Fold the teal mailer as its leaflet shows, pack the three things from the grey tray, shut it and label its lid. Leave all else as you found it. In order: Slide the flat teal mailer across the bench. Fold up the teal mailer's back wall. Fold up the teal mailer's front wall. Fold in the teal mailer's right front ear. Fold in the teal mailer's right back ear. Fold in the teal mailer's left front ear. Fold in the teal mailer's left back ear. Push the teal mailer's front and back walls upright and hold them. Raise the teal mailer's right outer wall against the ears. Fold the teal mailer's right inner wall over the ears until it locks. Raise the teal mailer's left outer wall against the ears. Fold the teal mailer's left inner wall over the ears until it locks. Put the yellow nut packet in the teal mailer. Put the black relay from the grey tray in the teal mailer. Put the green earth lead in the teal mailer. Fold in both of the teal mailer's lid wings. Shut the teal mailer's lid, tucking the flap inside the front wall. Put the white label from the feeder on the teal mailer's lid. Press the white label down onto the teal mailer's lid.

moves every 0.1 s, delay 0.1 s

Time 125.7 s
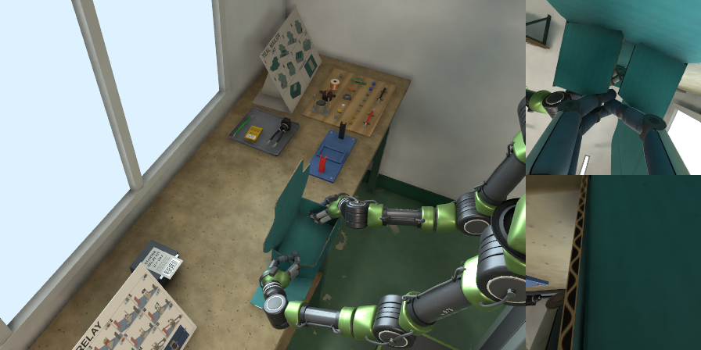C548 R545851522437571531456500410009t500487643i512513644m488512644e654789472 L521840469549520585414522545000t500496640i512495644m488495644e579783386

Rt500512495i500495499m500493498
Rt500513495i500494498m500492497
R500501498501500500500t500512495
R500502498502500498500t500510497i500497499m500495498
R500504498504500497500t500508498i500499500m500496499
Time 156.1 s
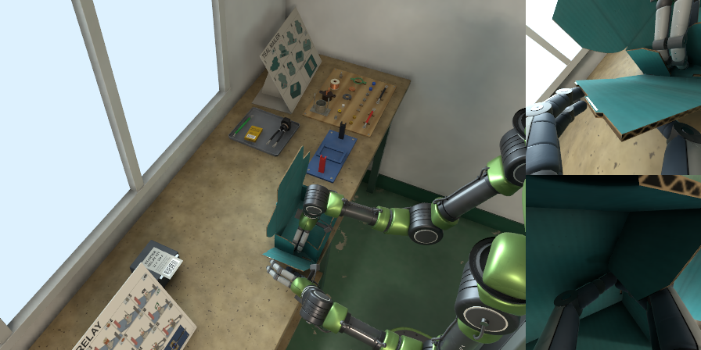C548 R528857489470588463474455415000t500496642i512511646m488509646e624810478 L512841459441524577563574525074t500546645i512455646m488455646e612820373

R503504502499482505500t500498503m500496500 L499496509498515513500
R504504501500480506500t500496502i500496499m500497499 L499496509497515512500
R504503501500479506500t500503498i500488496m500492496 L499496509497515512500
R504503501500478507500t500511494i500481493m500485493 L499495509497516513500i500500501
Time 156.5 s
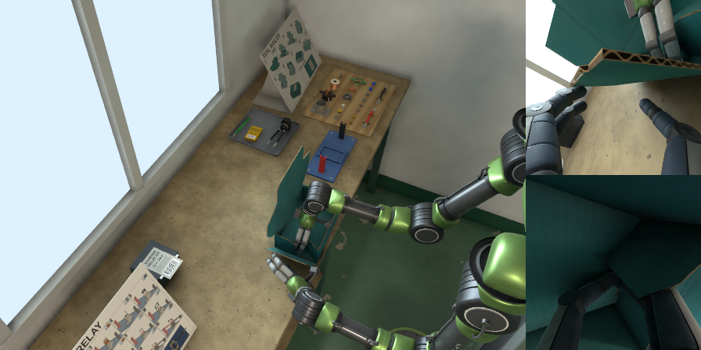C548 R528857490474586456496453412000t500499642i512512647m488507647e625810479 L512840462454518587554583512074t500546645i512455646m488455646e607820375

R503503501500478507500t500513493i500482493m500484492 L500496508496516513500
R503504501500478507500i500484493 L501497508495515513500
R503504501501478507500i500485494m500486493 L502499508495514513500
R504505501501478508500 L502499508495514513500i500501500
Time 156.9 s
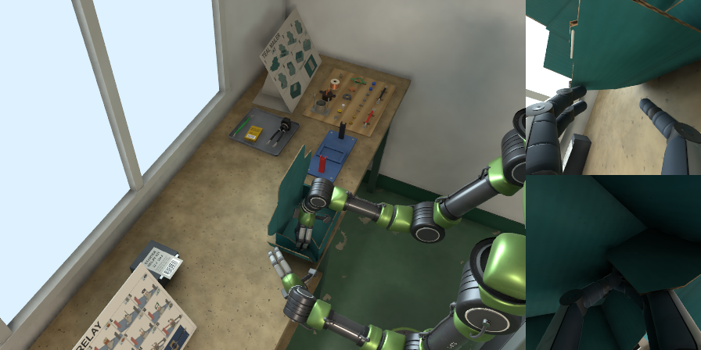C548 R529856490479584449523454414000t500502640i512507645m488504645e627811480 L512839465468516593541591499074t500546645i512455647m488455646e602819378

R504505501501478509500 L502499508494514514500
R504506501501479510500i500486494 L502498508494514514500
R504506501501479511500t500510494 L502499508494514514500i500500499
R505507502502480511500t500505497i500490496m500490495 L502499508494515513500
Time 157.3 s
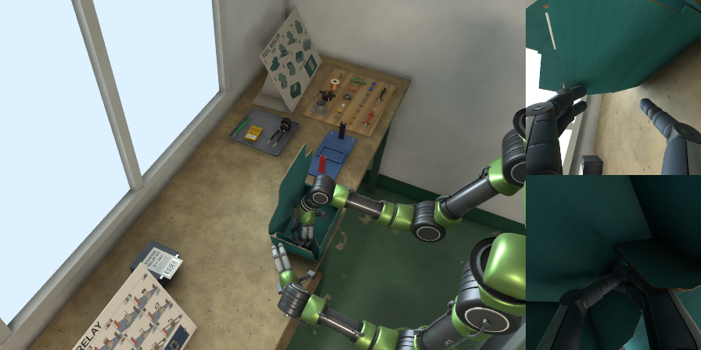C548 R529856490484582445549458423000t500502640i512507645m488503645e628811481 L513839468482518597524596487074t500546645i512455647m488455646e597819380

R504507502502480512500t500499500i500496499m500496498 L502499508494515513500
R504507501502479512500t500493503i500501501m500501500 L502499508494515513500
R504508502502479511500t500493503m500501500 L502499508495514513500
R505508502502480511500i500499501m500501501 L502498508495514514500
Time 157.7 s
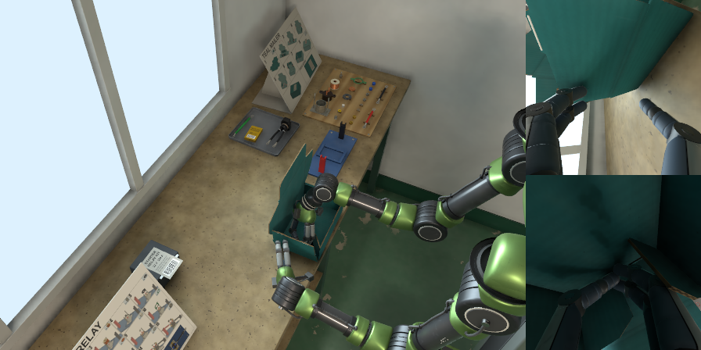C548 R529856491486581443571468437000t500498642i512509645m488504645e630812482 L513839470496523597505597478074t500546645i512455646m488455646e593817382

L502498508495514514500
R504509500501493504500 L502498508494514513500
L502499506i500499501
L501499504498505504500
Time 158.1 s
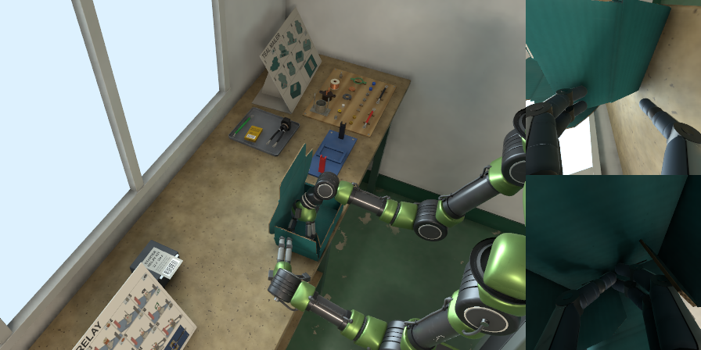C548 R529855491488581442582475448000t500495643i512511646m488503646e630812483 L514838473508529595486595473074t500546645i512456646m488455646e589816385

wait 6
L500500502
hold
Li500500499
hold
hold
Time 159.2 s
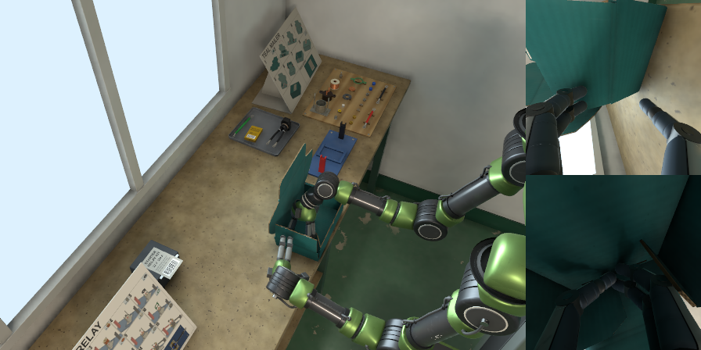C548 R529855491488581442582475448000t500495643i512511646m488503646e630812483 L514838473510529595483595473074t500546645i512455647m488455646e587816386

L507501499502493496500i500499500
L513501497504487492500
Rm500501500 L519502495505483488500
Rt500500501 L520501495506482487500
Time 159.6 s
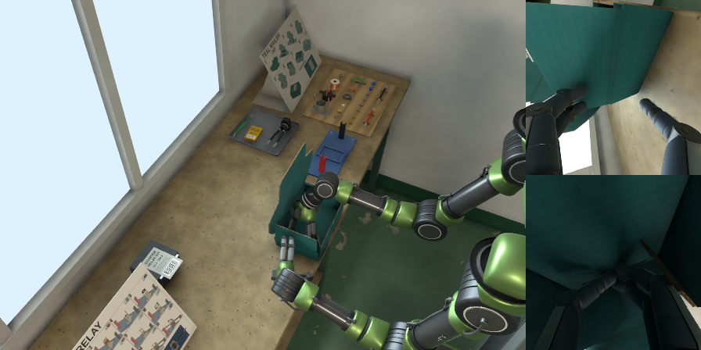C548 R529855491488581442582475448000t500495643i512511646m488504646e630812483 L517838473503526596491596474074t500546645i512455646m488455646e591817384

L520501495506481487500
L519501496506481487500i500499501
L519501496506481487500
L520501495506482487500
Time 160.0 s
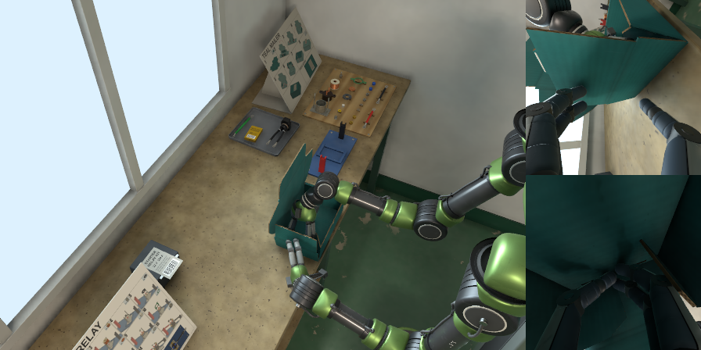C548 R529855491488581442582475448000t500496644i512511646m488505646e630812483 L523839471484521597512597481074t500546645i512455647m488455646e602819378

L523500494507485485500
L526498492507489483500
L529497490508493481500
L530496489508495480500
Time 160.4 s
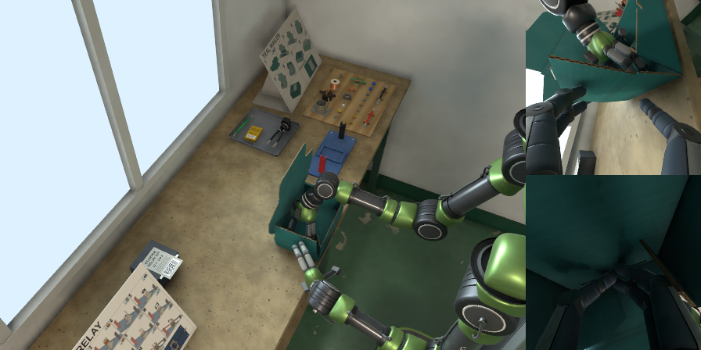C548 R529855491488581442582475448000t500496644i512511646m488505646e630812483 L530838468471517594533594493074t500546645i512454647m488455646e613820372

L524496494507492481500
L515495499504487483500
L509494504502484484500i500501499
L507494505501483485500
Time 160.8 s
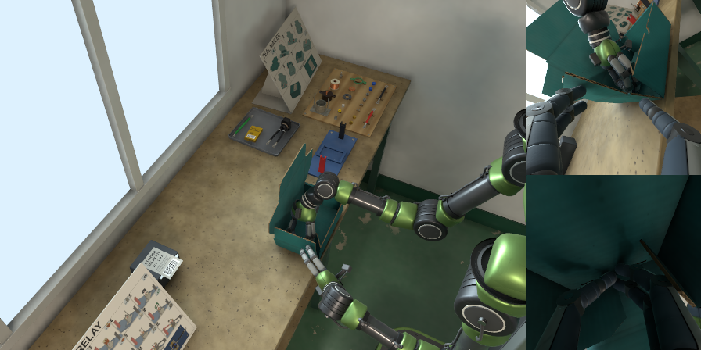C548 R529855491488581442582475448000t500496644i512511646m488505646e630812483 L538837466464518591553584505074t500546645i512454647m488455646e620820368

L506494506501482485500
L506494505501482485500
L505493506501482485500
L505494506501482485500
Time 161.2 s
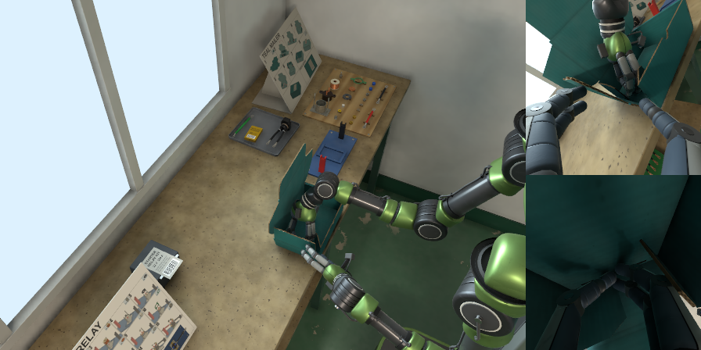C548 R529855491488581442582475448000t500496644i512511646m488505646e630812483 L539835467449525582566573519074t500546645i512455646m488455646e622819365

L506493508501482486500
L506493509501481487500i500500501
L506491512501480488500
L504490515501479490500
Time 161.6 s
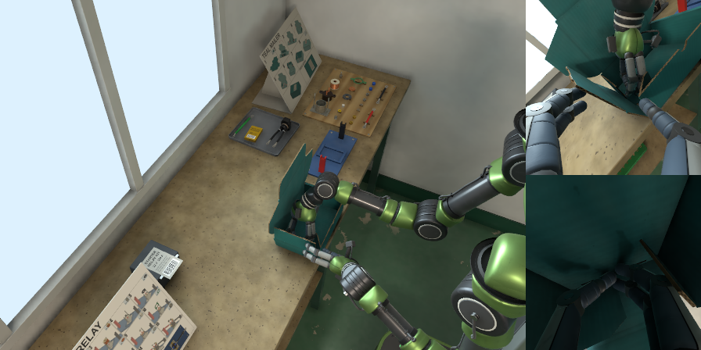C548 R529855491488581442582475448000t500496644i512511646m488505646e630812483 L541833470436534569571561535074t500546645i512455647m488455646e622819363

L498491517501478492500
L492494517500479494500
L491499513500485496500
L495503507
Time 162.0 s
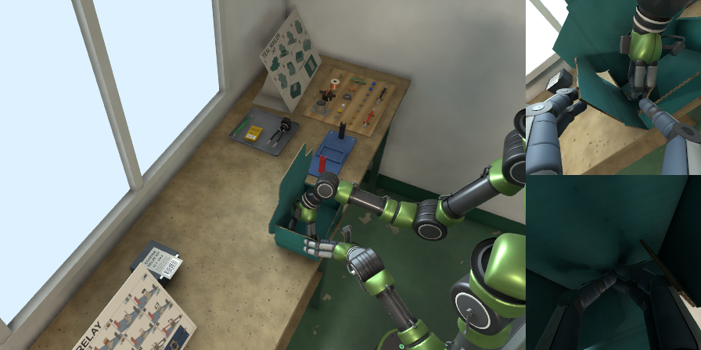C548 R529855491488581442582475448000t500496644i512511646m488505646e630812483 L540830475424540552565554553074t500546645i512455647m488455646e617820366

L499506502
L500507500
L501505500i500501499
hold
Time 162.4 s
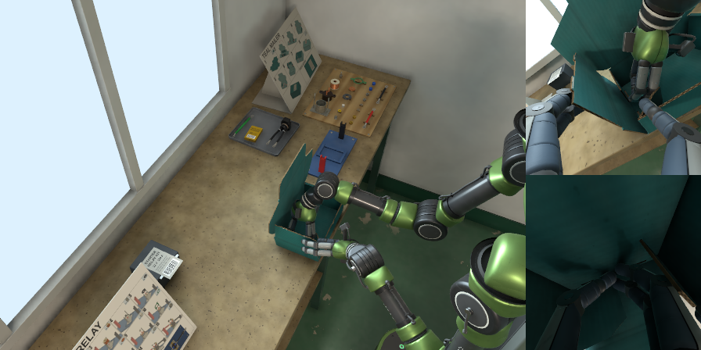C548 R529855491488581442582475448000t500496644i512511646m488505646e630812483 L539832476423541549564554556074t500545645i512455647m488455646e615820368

Lt500501500
L500502500
L500502500t500502500
R504508501
R502501502 L500503500t500503500
R501493504
R503491510502501500500t500498501i500498500m500501500 L500504500
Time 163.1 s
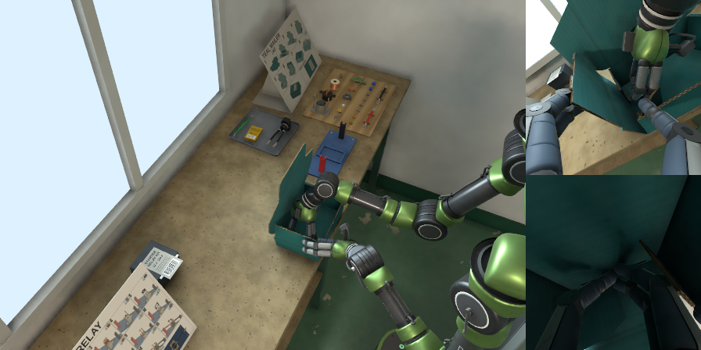C548 R530855491489581442582475448000t500496644i512510646m488505646e630812483 L539832476423541549564553556073t500545645i512454646m488455646e615820368

R506490515504502500500t500494501i500501500m500505500 L500503500t500504500i500502501
R509493519506503500500t500491502i500505501m500508501
R510494519506504500500t500493501i500504501m500506501 Lt500505500
R510496519506504500500t500492501i500507501m500507501
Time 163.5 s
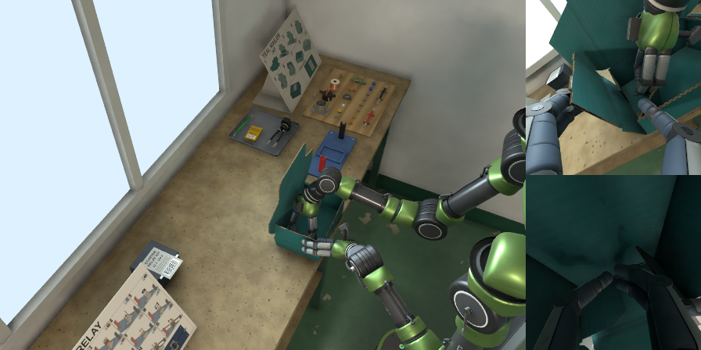C548 R531853497487584446581477445004t500489645i512511646m488510646e631812484 L538832476423541549564553556072t500544645i512455647m488455646e615820368

R510497518505504500500t500496500i500504500m500504500 Lt500506500
R509499517505503500500t500494500i500506500m500506500
R508500516505503500500t500497500i500503500m500504500
R508501515505503500500t500494500i500506500m500506500 Lt500506500
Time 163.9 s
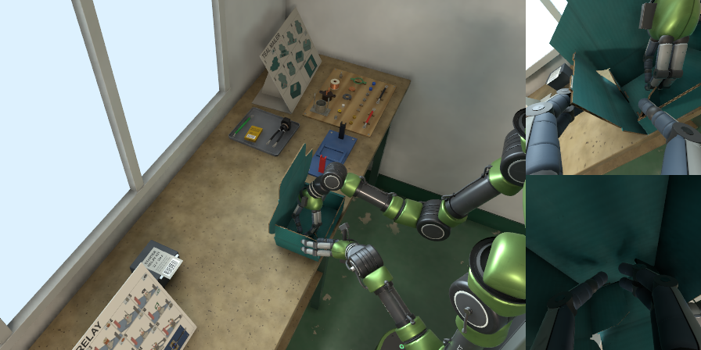C548 R534852503485587452578481440017t500482646i512517647m488516647e634813484 L538832476423541549564553556072t500545645i512455647m488455646e615820368

R508501515505503500500t500497500i500503500m500504500 Lt500507500
R508501515505503500500t500494500i500506500m500506500
R508500515505503500500t500497500i500503500m500504500
R508500515504503500500t500494500i500506500m500506500 Lt500507500i500501499
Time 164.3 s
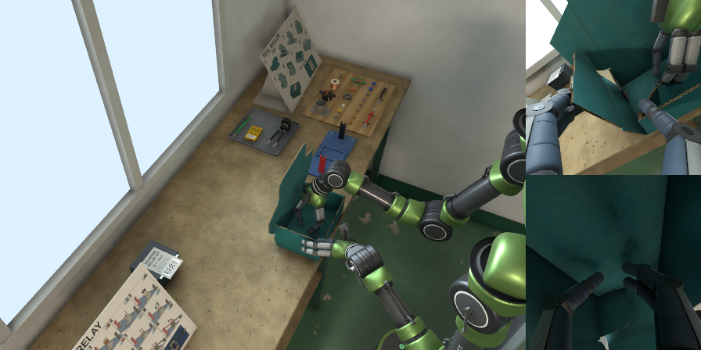C548 R537852509483589458576484436028t500477646i512522647m488522647e636814484 L538832476423541549564553556073t500545646i512456647m488455646e615820368

R508501515504503500500t500497500i500503500m500503500
R508501515505503500500t500494500i500506500m500505500 Lt500508500
R508501514505503500500t500497500i500503500
R508500514505503500500t500495500i500506500m500506500 Li500500501
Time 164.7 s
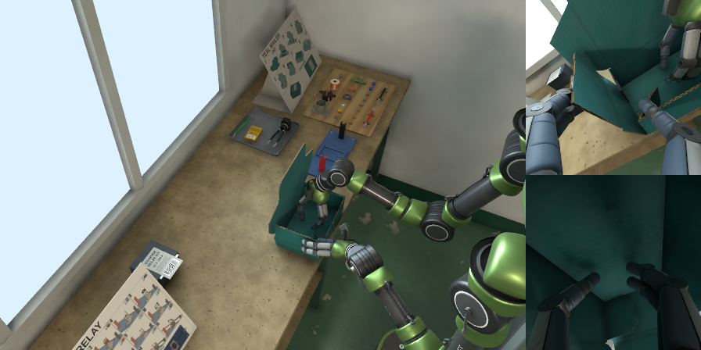C548 R540853514482591464573488433038t500472646i512527647m488527647e638815484 L538832476423541549564553556073t500545646i512456646m488455646e615820368

R508500514505503499500i500503500m500503500
R508501515505503499500t500494500i500506500m500506500
R507502514504502500500 Lt500508500
R505506510503502500500 Li500500499
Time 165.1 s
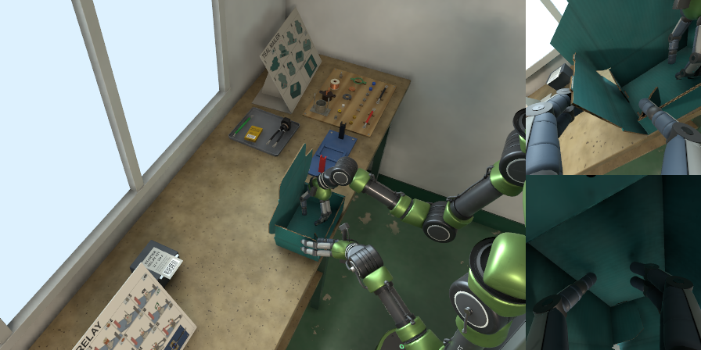C548 R542853519481594470571491430049t500466646i512532647m488532647e639815484 L538832476423541549564553556073t500545646i512455647m488455646e615820368

R503510505 Lt500509499
R502514501
R501514500
R502513499t500499500
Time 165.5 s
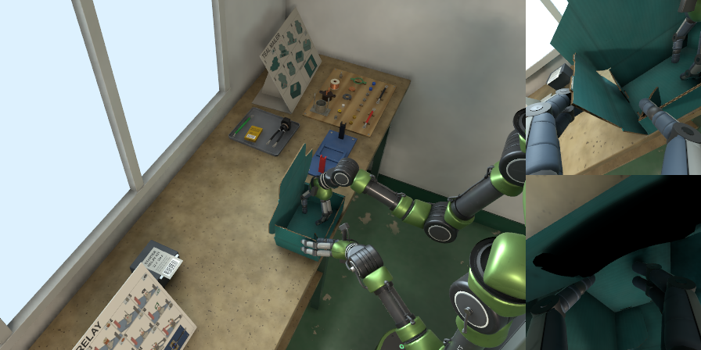C548 R543855522480594472570494429051t500466645i512534647m488534647e640815483 L538832476423541549564553556074t500546645i512455646m488455646e615820368

hold
Rt500497501
Li500501501
hold
Rt500496502 L501503501
R503511498i500499501 L501498500t500507500
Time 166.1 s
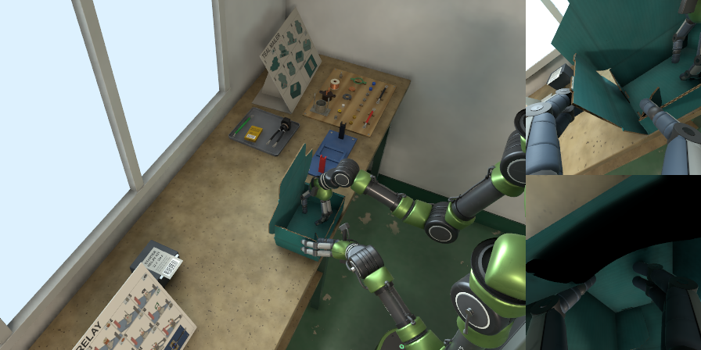C548 R543855522479594473570495429051t500467645i512535646m488534647e640815483 L538832476423540549563553556075t500547645i512454647m488455646e615820368

R503510498t500495502 L503493499499502500500
L507494494499508501500
Rt500494501 L511499489499514503500t500502500m500501500
L508505485499519506500t500490500i500505499m500506500
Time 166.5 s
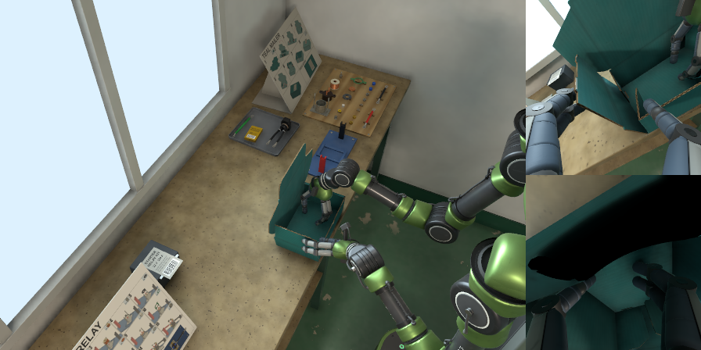C548 R543855522479594473570495428051t500467645i512535647m488534647e641816483 L539830475424541551565553554081t500552645i512455647m488455646e616820367

Rt500493501 L504508484499520508500t500481499i500512499m500512499
L498511485499520509500t500478497i500516498m500516498
L496510488499520510500t500490499i500508500m500508500
Rt500494501 L495508492499519512500t500506501i500496501m500494501
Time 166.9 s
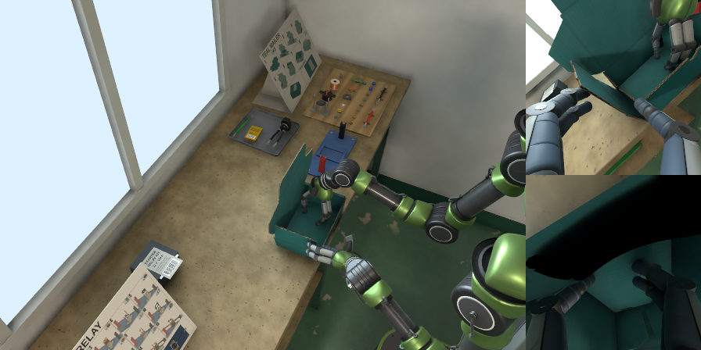C548 R543855521479594473570495428052t500465645i512533647m488534647e641816483 L541832470434535567571559538054t500535645i512464646m488466646e621819363

L495506494499518513500t500515502i500486501m500486502
Rt500493501 L495506496499517514500t500513501i500485500m500488501
Ri500501501 L495505496499517515500i500488499
L495506496499517515500
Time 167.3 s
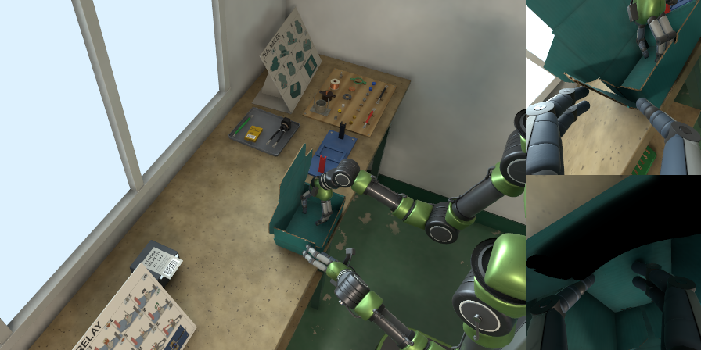C548 R543855521479594473570495429052t500465645i512533647m488534647e641816483 L540834467446527580568570522070t500543646i512456647m488458647e623819364

L495506496499517515500
Rt500493501i500502501 L494506497499517514500i500499500
L494505497499516514500i500502500
L493505501497516514500i500503501
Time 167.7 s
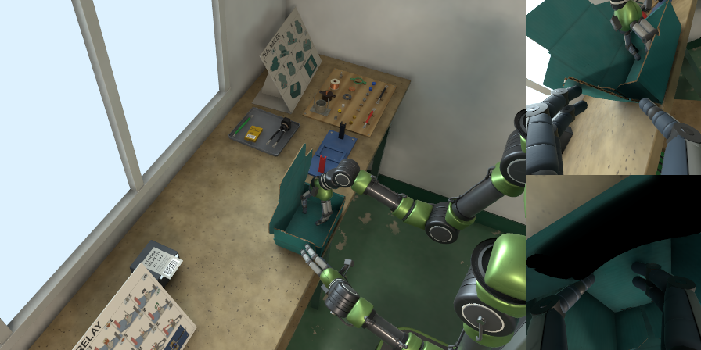C548 R543855521480594473570495429052t500465645i512533647m488534647e641816483 L538836466460519590557582508077t500546645i512449646m488455647e621819366

L492504506496515515500i500505501
Rt500492501i500503500 L489502513495514516500i500505501
L488501518494513516500i500505500
L487501521493512517500i500504500
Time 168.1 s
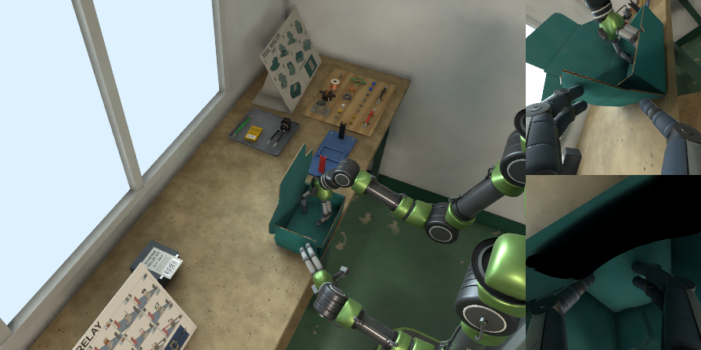C548 R543855521480594473570495429052t500465645i512533647m488534647e641816483 L536838467474516595542591496075t500546645i512452647m488455647e616820370

Ri500503501 L487501522492512517500i500503500
L487501522492512517500
Rt500491502 L487500522492512517500
L487500522493512517500
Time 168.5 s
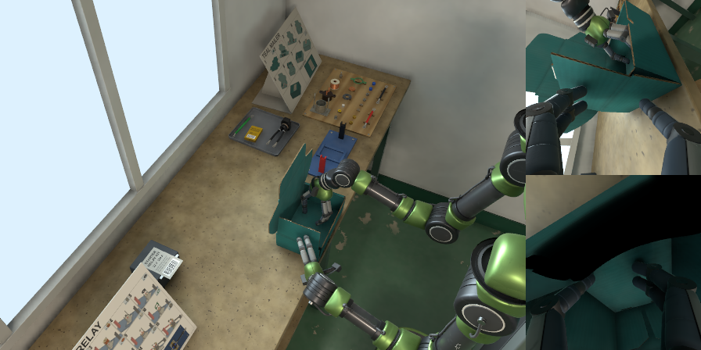C548 R543855521479594473570495428052t500465645i512534646m488534647e641816483 L532838475485520597521596483073t500546645i512456647m488455647e607820376

L487500522493512517500
Ri500504501 L487500522493512517500
Rt500490501 L488501522492512516500
L492501516494508511500
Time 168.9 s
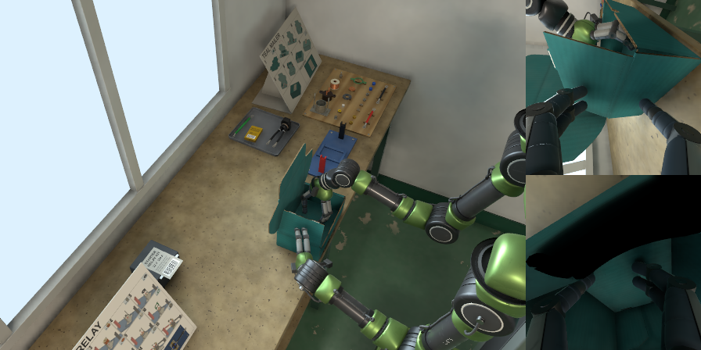C548 R543855522479594473570495428052t500465646i512534646m488534647e641816483 L527838482495525597498597474073t500546645i512456647m488455647e599819382

hold
Li500499500
Li500501500
Rt500490501 Li500501500
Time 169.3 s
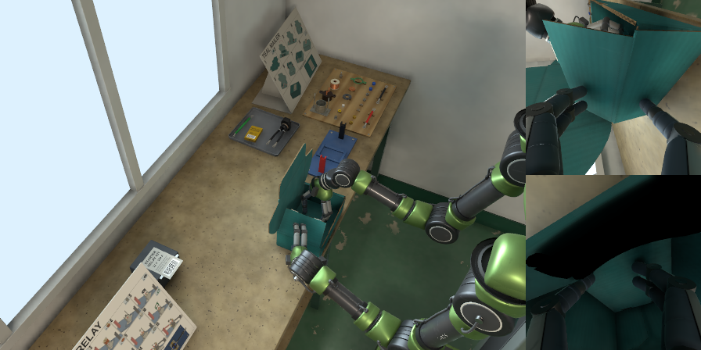C548 R543855521479594473570495428052t500465646i512534646m488534647e641816483 L525838486499530595486594470074t500546645i512455647m488455647e596818386

Ri500505501 L500500502499500500500t500501500i500499500m500498500
Rt500489501 L501501504494500503500t500502500i500498500
L501501507489500505500
L501501509484500507500t500501500
Ri500506501 L501500510483500508500t500499500i500500501
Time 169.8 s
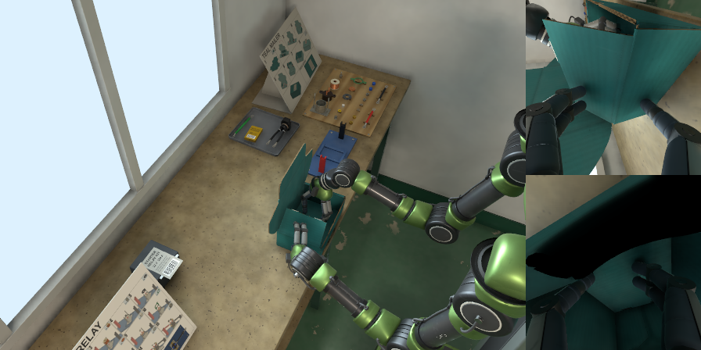C548 R543855521479594473570495428052t500465645i512534646m488534647e641816483 L525838486498535594483592465077t500547645i512454646m488454647e595817387

L501501509483500508500t500495500i500504500m500503499
L503503507483499508500t500489500i500509500m500507500
L503503506483499508500t500492500i500508500m500506500
Rt500488501 L503504506483499508500
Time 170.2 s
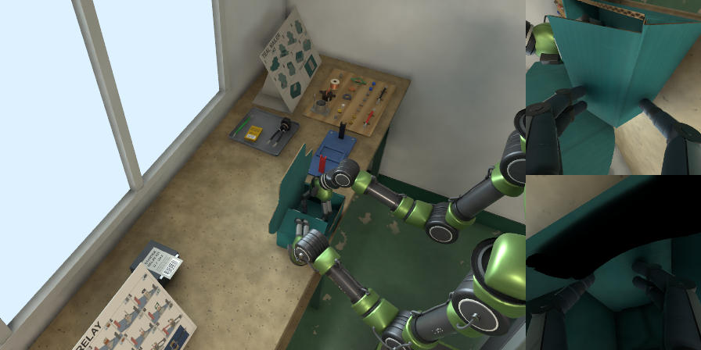C548 R543855521479594473570495429052t500465645i512534646m488534647e641816483 L526839489494552585475582448072t500544645i512454646m488457647e593816392

Ri500506501 L503505507483500508500t500494500i500507500m500503500
L503506507483500508500i500507500m500503500
L502507507483500508500t500494500m500504500
L502507507483500508500
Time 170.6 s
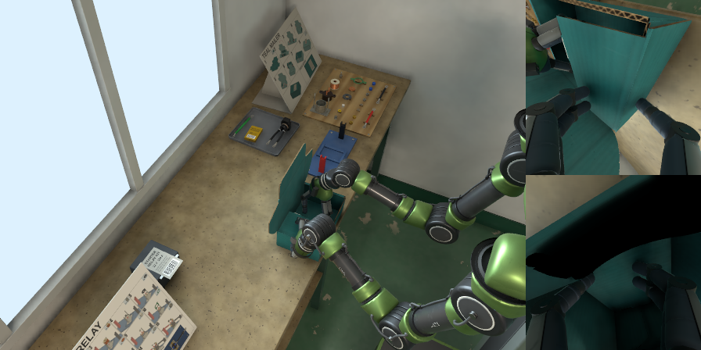C548 R543855521479594473570495429052t500465645i512534647m488534647e641816483 L526841490488568573467567433063t500540646i512460647m488461647e592814398

L502507506482500508500
Ri500506501 L502508505482500508500
L501508505482499508500t500496499
L501509504482499508500t500493499i500505500m500504499
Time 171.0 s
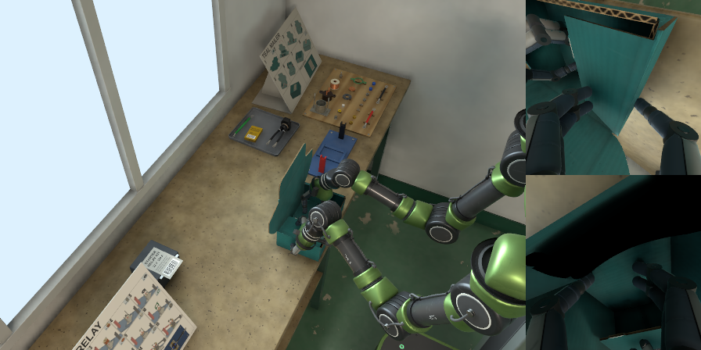C548 R543855521479594473570495429053t500465645i512534647m488534647e641816483 L527843491481580557461548421058t500538646i512463646m488464647e591812405

Rt500488501 L500507503482500508500
L500507501483500508500i500505500
L500507501483500508500
L499508500484500509500t500494500i500505500m500503500
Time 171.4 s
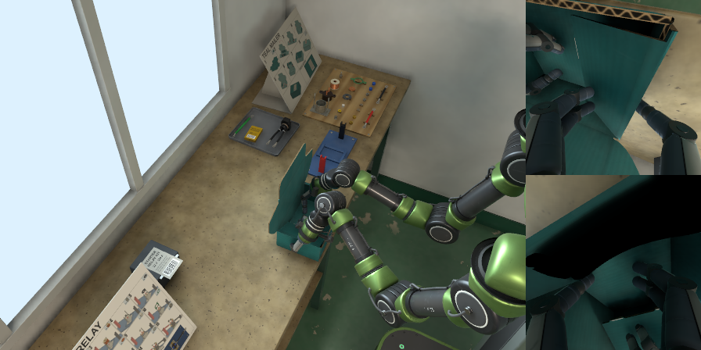C548 R543855521479594473570495429053t500465645i512535647m488534647e641816483 L527845492473588539458526413051t500534645i512465646m488467646e590809412

L499509499488499510500i500505500
L499509498492499511500t500495500i500505500m500503500
L499509497495499512500t500495499i500506499m500504500
Ri500505501 L499510496497499513500t500495499i500506499m500504500
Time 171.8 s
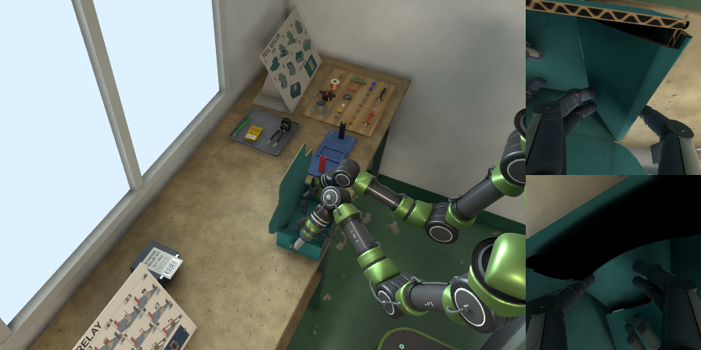C548 R543855521479594473570495429053t500465645i512535647m488534647e641816483 L526847491462589526457507410044t500530645i512469646m488470646e592807416

L498511495501499516500t500495499i500506499m500504499
L497512494506500517500t500495500i500506500m500504500
L497509494508500513500t500495500i500506500m500504500
L497505495508500508500t500495499i500507499m500504499
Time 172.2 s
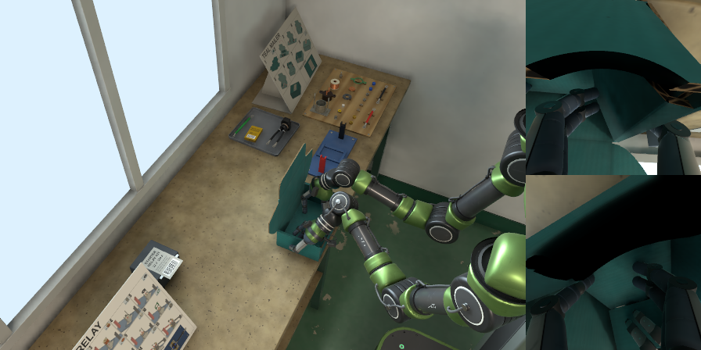C548 R543855521479594473570495429053t500465645i512535647m488534647e641816483 L525850490447581525457500410034t500525644i512473646m488474646e596810413

L497501496507499504500t500494499i500508499m500505499
L498500496506499502500t500494499i500509499m500506499
L498499496506499501500t500494499i500509499m500506500
Rt500487501 L498499496506500501500t500494498i500510498m500506499
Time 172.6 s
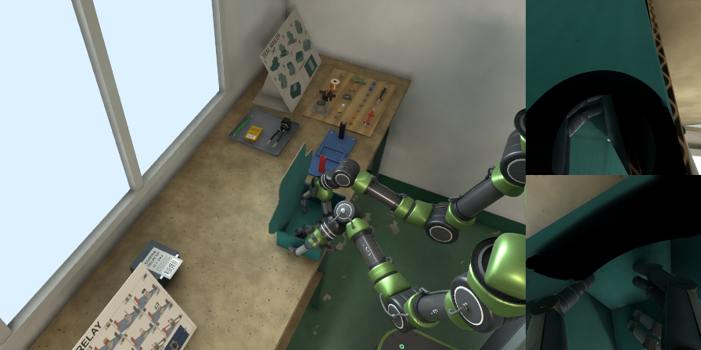C548 R543855521479594473570495429053t500465645i512535647m488534647e641816483 L524851489441574532457505410024t500519643i512477646m488479645e598812407

Ri500504501 L498499496506500501500t500493498i500512497m500507499
L498499496505500501500t500493498i500513497m500508498
L498499497504499501500t500493498i500514496m500509498
Lt500492498i500515496m500511497
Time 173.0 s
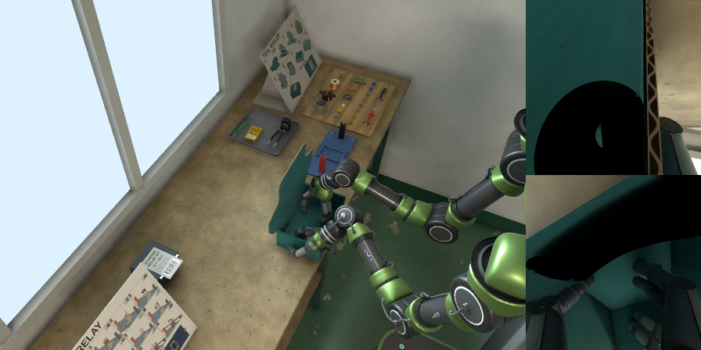C548 R543855521479594473570495429053t500465645i512535647m488534647e641816483 L524851488441571537456511411020t500515643i512477647m488480646e599814404

Lt500492497i500516495m500512496
L499499498499500501500i500517495m500513496
L499501499494500503500t500491496i500517494m500513495
L500503500489500505500t500490496i500518494m500514495
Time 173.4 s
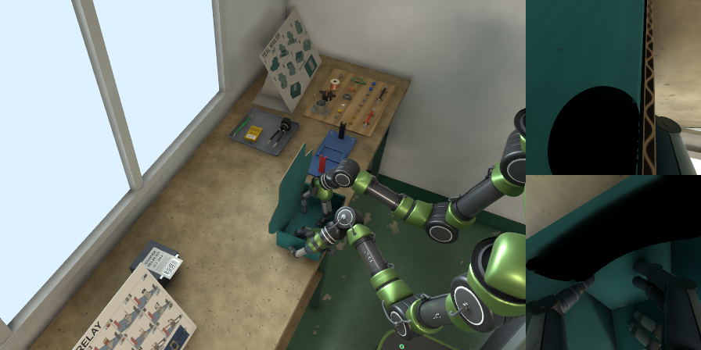C548 R543855521479594473570495429053t500465645i512535647m488534647e641816483 L524851488440570538457512411018t500515643i512478647m488481646e599814403

L500503500490499505500
L499503499493499503500t500488495i500519494
Ri500504501 Lt500487494
Lt500486493i500520493m500513495
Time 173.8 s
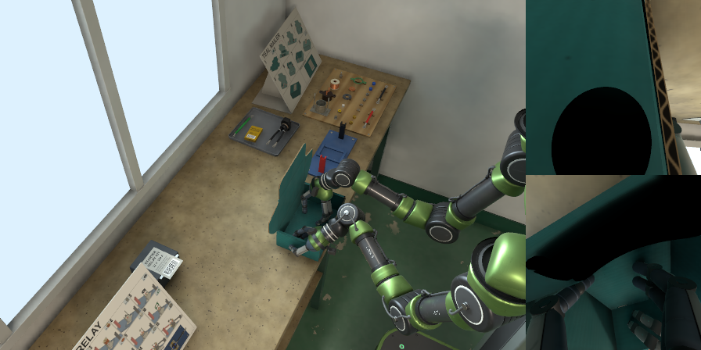C548 R543855521479594473570495429053t500464645i512535647m488534647e641816483 L524850488437571532457501410018t500515644i512478646m488483645e599813407

hold
L499503498t500489495i500516495m500510496
R501512500 L500503499498500498500t500496499i500505499m500503499
R501513500i500503501 L501503501497500496500t500501500i500499500m500499500
R501514500 L502503502496500494500t500502500i500498500m500498500
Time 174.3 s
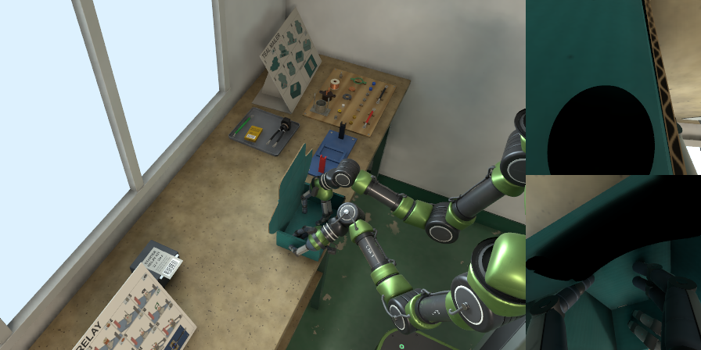C548 R543855521479594473570495429053t500464645i512535647m488534647e641816483 L524851488437572531457501410019t500516644i512478646m488482645e599813407

L503503503495500493500t500503500i500497500m500497500
Rt500487502 L503505503494500492500t500503500i500497500m500496500
L502507502493500492500
L501509502493500491500i500499500
